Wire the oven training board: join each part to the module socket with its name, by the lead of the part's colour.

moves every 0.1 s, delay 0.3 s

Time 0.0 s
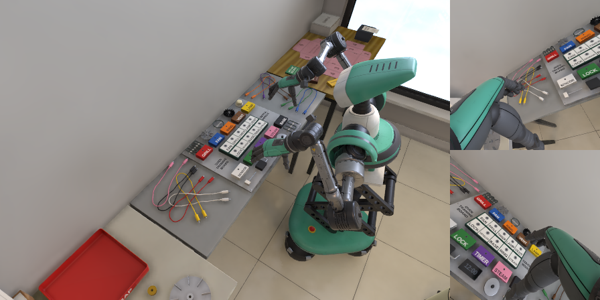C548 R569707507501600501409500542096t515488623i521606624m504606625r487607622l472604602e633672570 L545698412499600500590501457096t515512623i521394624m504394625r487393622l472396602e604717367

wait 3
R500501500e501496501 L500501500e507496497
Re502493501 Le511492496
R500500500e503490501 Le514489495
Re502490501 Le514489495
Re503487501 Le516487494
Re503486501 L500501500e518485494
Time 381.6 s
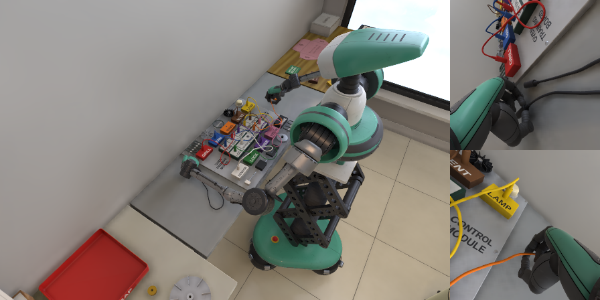C548 R574773582502600503418500557000t518542606i519551607m507545563r490543556l478542551e673694567 L458775460459590516463500407001t518465606i519441607m506455563r490457556l478458551e532718382

R500500500t498479501i497523501m499499509r500497507l501498505
Rt499480502i497521501m499501507r500498507l501499506
Rt499487501m500500506
Rt500494499
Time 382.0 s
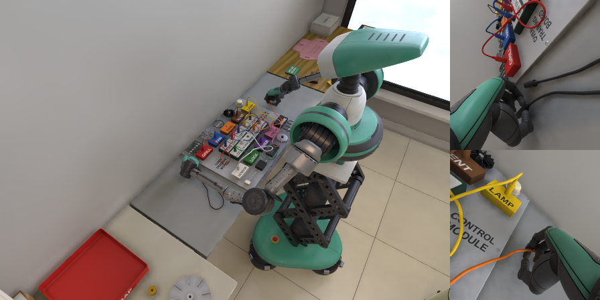C548 R574775582502600503418500557007t517531607i518564608m507543568r490541560l479540555e673696566 L458775460459590516463500407001t518465606i519441607m506455563r490457556l478458551e532718382

Rr500500502l500500501
Rt500499499m500500501l500500501
hold
hold
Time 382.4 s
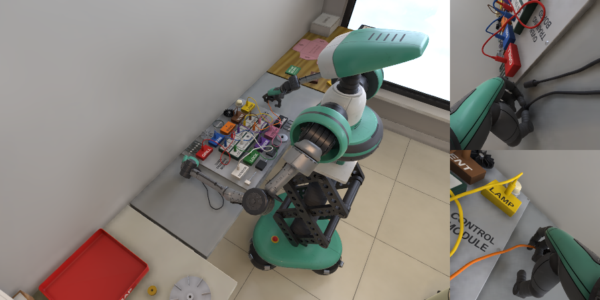C548 R574775582502600503418500557026t516519607i516576608m506543574r490540565l479539559e673696566 L458775460459590516463500407001t518465606i519441607m506455563r490457556l478458551e532718382

R500499500
R500497500
R500493500
R500488500
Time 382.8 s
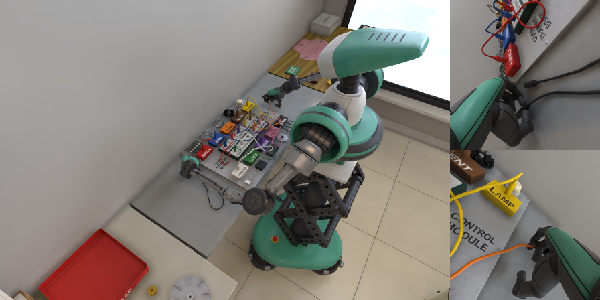C548 R574775582502600503418500557026t516518606i516576608m506544574r490540566l479539560e673696566 L458775460459590516463500407001t518465606i519441607m506455563r490457556l478458551e532718382

R500480500
R500472500t500502500i500497500
R500463500t500504500i500495500
R500461500t501504500i501495500
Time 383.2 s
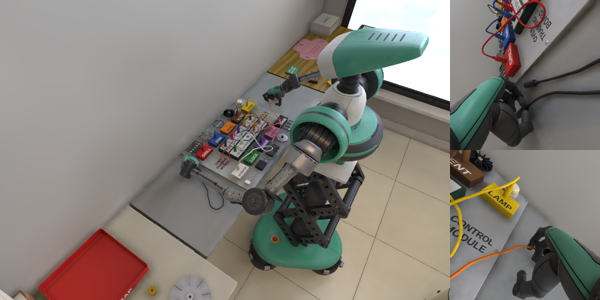C548 R574771582502600503418500557026t516518606i516576608m506544574r490540566l479539560e674693567 L458775460459590516463500407001t518465606i519441607m506455563r490457556l478458551e532718382

R500473500t501503500i501495500
Ri500496500
Rt500501500i500497500
Rt500503500
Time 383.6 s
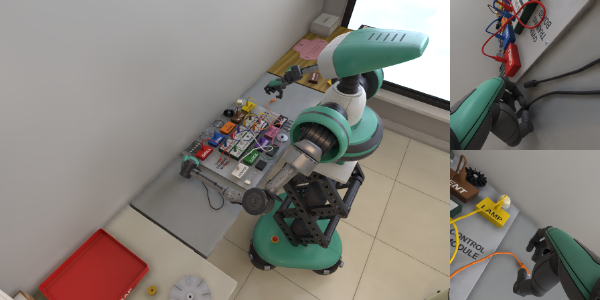C548 R574757582502600503418500557020t517522606i517570608m506544574r490540566l479539560e675685568 L458775460459590516463500407001t518465606i519441607m506455563r490457556l478458551e532718382

Rt499500500
R501500500501502499500t500503499i501496498m500500499r500500499l500500499 L500493500
R502501501503505497500t501500500i500499500m499500500l501500500 L500481500500499499500
R504504505505508495500t501504499i501497499m500500499r500500499l500500499 L500467501500496496500
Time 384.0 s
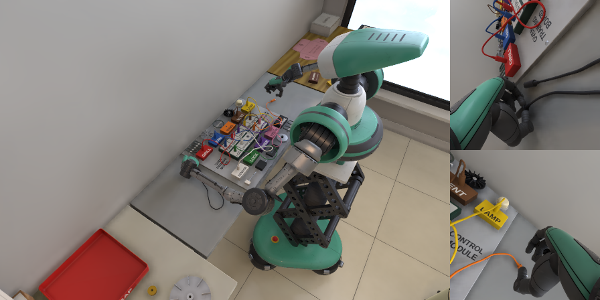C548 R574757582503600503418500557016t517524606i517567608m506544574r490540566l479539560e675685568 L458775460459590516463500407001t518465606i519441607m506455563r490457556l478458551e532718382

R508510511507510492500t500501501i499502501m500500501r500500501l500500501 L499456501499492490500
R511513517509511491500 L499452502499489486500
R511513520509512491500 L500455502499487485500
R507511520509511491500i500501500 L503464504499486485500
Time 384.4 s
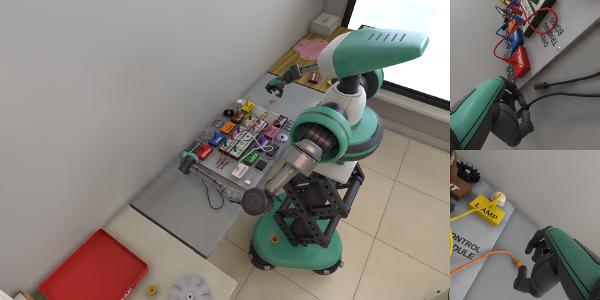C548 R576759584510599509424502565012t517527606i518565607m506543574r490540566l478539559e673690568 L458764460464592513468501405001t518465606i519441607m506455563r490457556l478458551e530714380

R502510517509510491500 L504473505498486485500
R497512511509509491500 L506482507498486485500
R493515504509508492500 L508487508497485486500
R493517499508506493500 L511490509497485486500
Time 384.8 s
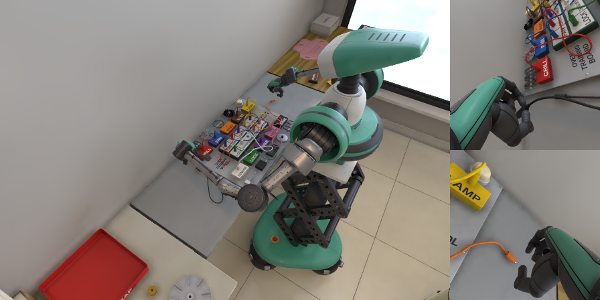C548 R580763592524595518435502576014t517527607i517567608m506543575r490540567l478539560e668699567 L460749461482598506487504401001t518465606i519441607m506455563r490457556l478458551e526709381

R496517498505504495500 L514489511498484487500
R498513499503502498500 L517489513498484488500
L519487515497483488500
L522487517497483488500
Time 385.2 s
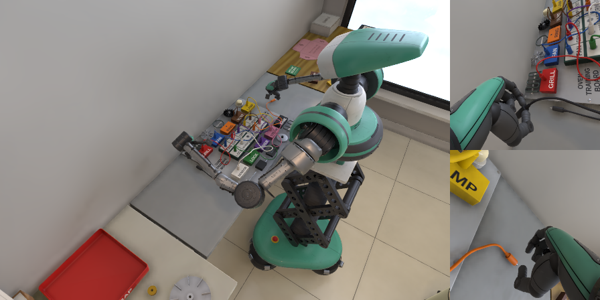C548 R578769593535591524442501581014t517527607i517567608m506544575r490540567l478539560e661707566 L464745464499600501505501400001t518465606i519441607m506455563r490457556l478458551e524708383

R501500500500500500500 L524488519497483489500
L527488521497483490500
L529488523498482491500
R500499500 L532488525498481492500
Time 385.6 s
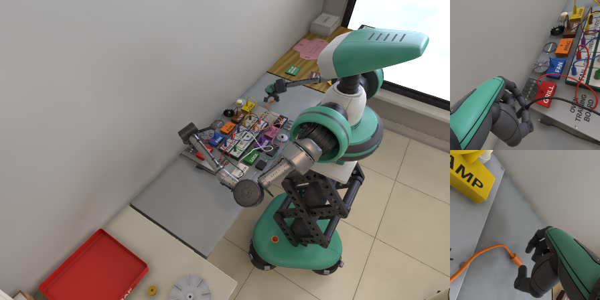C548 R578771593536590525443500582014t517527607i517567608m506544575r490540567l478539560e659710564 L473740470515599498528494404001t518465606i519441607m506455563r490457556l478458551e523708384

L533489525498481492500
L533490525498481493500
L533492526499480494500
L532493526500480495500
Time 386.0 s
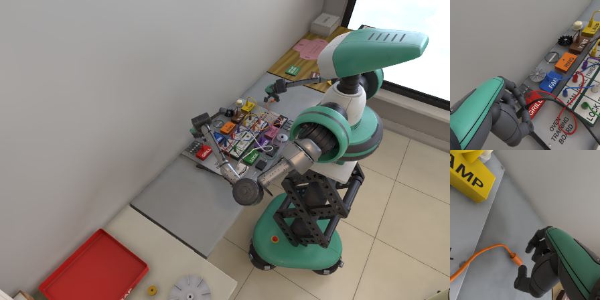C548 R578771593536590525443500582014t517527607i517567608m506544575r490540567l478539560e659710564 L487735480528596500553485416001t518465606i519441607m506455563r490457556l478458551e523710387

L533495525501480496500
L532498525501480498500
L532500525502479499500
L531502525504480500500
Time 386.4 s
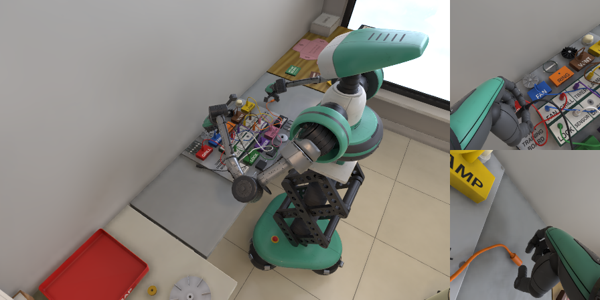C548 R578771593536590525443500582014t517527607i517567608m506543575r490540567l478539560e659710564 L501732490534594509572480434001t518465606i519441607m506455563r490457556l478458551e523714392

L530505524505480500500
L529507523506481501500e509515518
L529507522507481502500
L527508521508481503500
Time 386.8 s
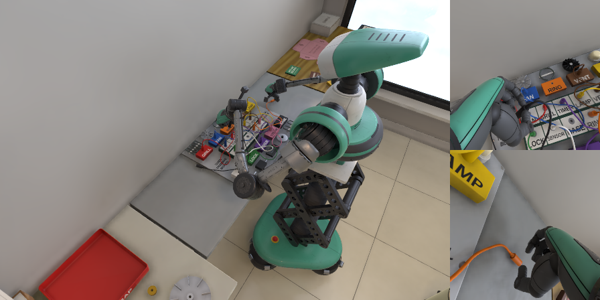C548 R578771593536590525443500582014t517527607i517567608m506543575r490540567l478539560e659710565 L513733500530593522588482456001t518465606i519441607m506455563r490457556l478458551e526720400

L525509519509482504500
L522509517511483504500
L519509515512484504500
L516510512512484504500
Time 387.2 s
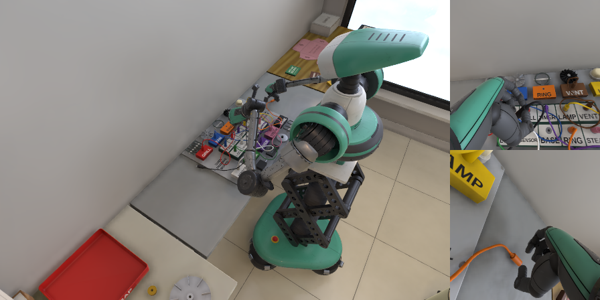C548 R578771593536590525443500582014t517527607i517567608m506544575r490540567l478539560e659710564 L524736509519590539597489479001t518465606i519441607m506455563r490457556l478458551e531727407

L513511509513485504500
L511515507514485504500e519512497
L508522505514486504500e519511492
L506528503515487504500e521510489
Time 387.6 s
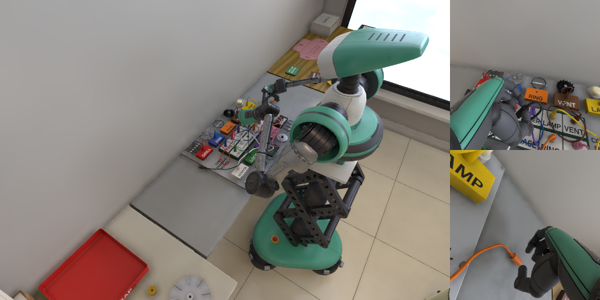C548 R578771593536590525443500582014t517527607i517567608m506543575r490540567l478539560e659710564 L530739515506584554600495497001t518465606i519441607m506455563r490457556l478458551e538732409

L504534501515488503500e522509487
L503533499512491502500t501490494i502510495e518507489
L502527499507495501500e511504492
L500518499e505502496
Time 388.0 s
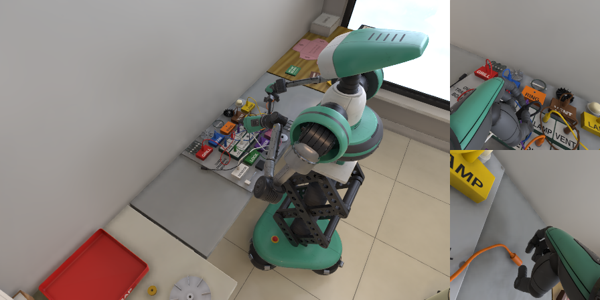C548 R578771593536590525443500582014t517527607i517567608m506543575r490540567l478539560e659710565 L532750517489569572598498517001t518465606i519441607m506455563r490457556l478458551e548737405

Le502500499
L500502500
hold
hold
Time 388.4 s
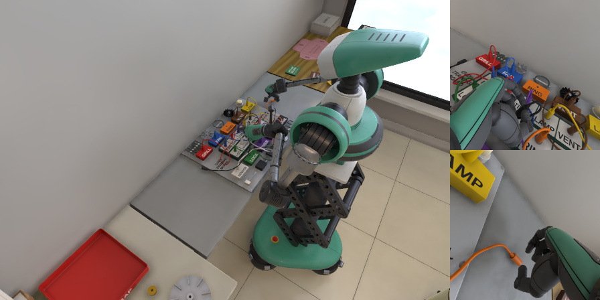C548 R578771593536590525443500582014t517527607i517567608m506544575r490540567l478539560e659710565 L532758517485564575598498522001t518464605i520441608m506455563r490457556l478458551e551739403

hold
R499505500500499500500 L501505502
R499510501500498500500 L503510503
R500515500 L503512503
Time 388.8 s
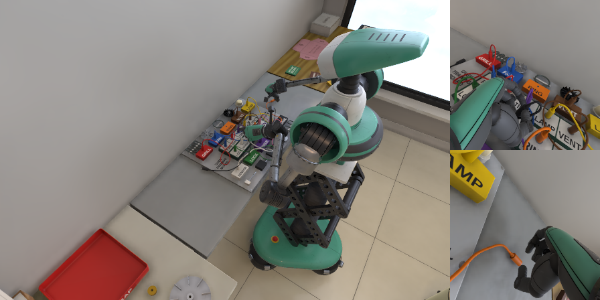C548 R578771593536590525443500582014t517527607i517567608m506544575r490540567l478539560e659710565 L532758517485564575598498522001t518464605i520441608m506455563r490457556l478458551e551739403

R500515500 L501509502
R500513500 L498508501
R500509501 L497507501
R500505500 L497505500
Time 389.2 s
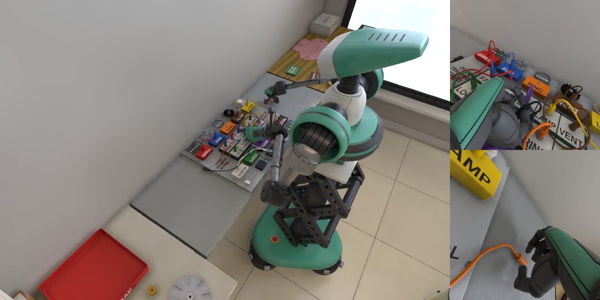C548 R578776593535590526441500581014t517527607i517567608m506543575r490540567l478539560e659711564 L533761518485564575598498522001t518464605i520441608m506455563r490457556l478458551e552739404

L498504500
L499504499
Rt501500500 L500503498
L501502495
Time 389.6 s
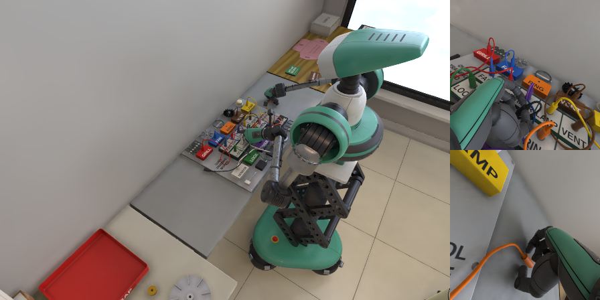C548 R578778594535590526441500581013t517527606i517567607m506543575r490540567l478539560e658713563 L532764518485564575598498522001t518464605i520441608m506455563r490457556l478458551e552739404

L501502493e497498494
Ri500500501 L501502491499499500500
L501503491
Rt501499500 L501503493499500499500
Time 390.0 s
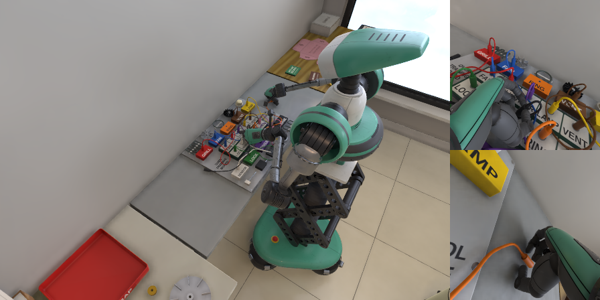C548 R578778594535590526441500581013t517527606i517567607m506543575r490540567l478539560e658713563 L533764517485564575598498521001t519464605i520441608m506455563r490457556l478458551e552739402

hold
hold
hold
R500501498t500505501i500496501 L500502498495500499500
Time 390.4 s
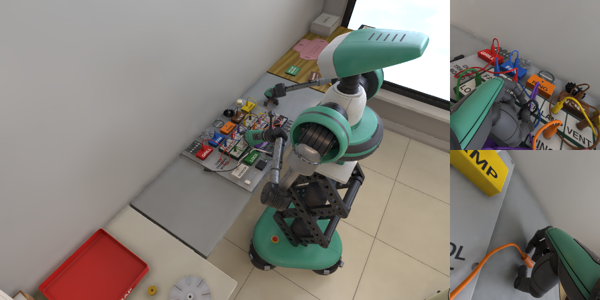C548 R577778594535590526441499581014t517526606i517567607m506543575r490540567l478539560e658713563 L533764515485565575598498522001t519464605i520441608m506455563r490457556l478458551e552738401

R500500498 L500502498491500498500
Rt500504500i501495500 L500503498492500498500
Rt500502500 L500505499
Rt500502500 L500506499
Rt500502500i500496500 L501506499
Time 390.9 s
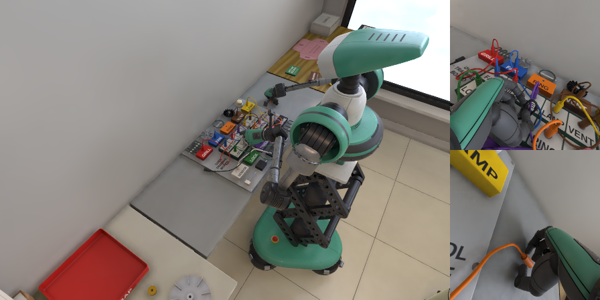C548 R577778593535590526441499581009t517530607i517564608m506543575r490540567l478539560e658713563 L533764515485569571598498522001t519464605i520441608m506455563r490457556l478458551e551739402

Rt500503500i500495500
Rt500503500i500495500
Rt500499500i500499500 L500505498
Rt501503498i501496498m500500498r500500498l501500498
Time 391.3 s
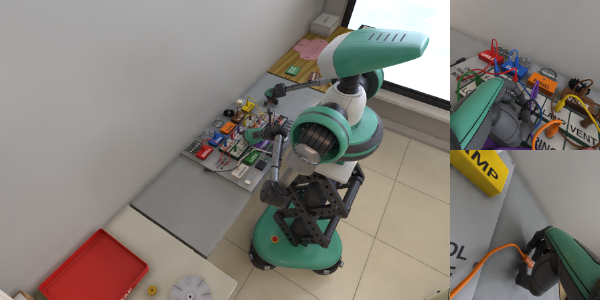C548 R577778593535590526441500581005t517533607i518561608m506543575r490540567l478539560e658713563 L533764515486571569598498522001t519464605i520441608m506455563r490457556l478458551e551739403

Rt501507496i501493496m500500497r500500497l501500497
Rt502510495i502491495m500500497r500500497
Rt501507496i501493496m500500497r500500497l501500497
Rt501508496i502492496m500500497r500500497
